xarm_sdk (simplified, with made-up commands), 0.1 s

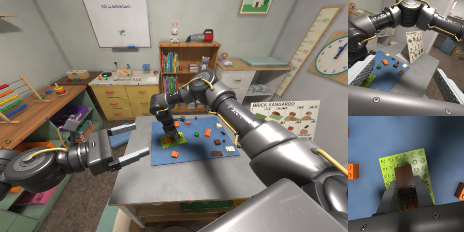R 584 -236 828, -2 -31 -95, -100 7 0, 30. L 379 -21 1133, 14 -98 -13, -99 -15 7, 110. Base. Camera 129 -33 1406, 71 -30 -64, -39 -92 0
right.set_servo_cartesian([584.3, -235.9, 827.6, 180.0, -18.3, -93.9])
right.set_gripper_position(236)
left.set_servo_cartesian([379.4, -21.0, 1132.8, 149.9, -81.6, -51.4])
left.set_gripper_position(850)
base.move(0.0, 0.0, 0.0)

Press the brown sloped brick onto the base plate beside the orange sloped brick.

right.set_servo_cartesian([585.1, -236.2, 825.7, 180.0, -18.2, -93.6])
right.set_gripper_position(151)
left.set_servo_cartesian([379.1, -21.2, 1133.0, 150.0, -81.6, -51.5])
base.move(-0.1, 0.0, 0.0)
